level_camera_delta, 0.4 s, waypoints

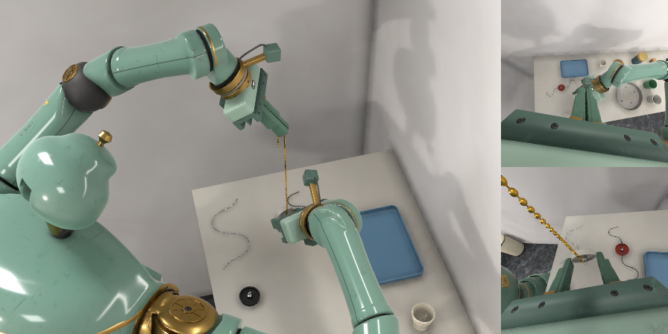R -7 1222 911, -40 69 60, 87 8 49, 44. L -12 957 913, 57 82 -7, -11 0 -99, 1. Camera 2184, -5 76 65, 100 7 0

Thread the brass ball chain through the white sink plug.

R500500500499500499491 L498502501500500500499
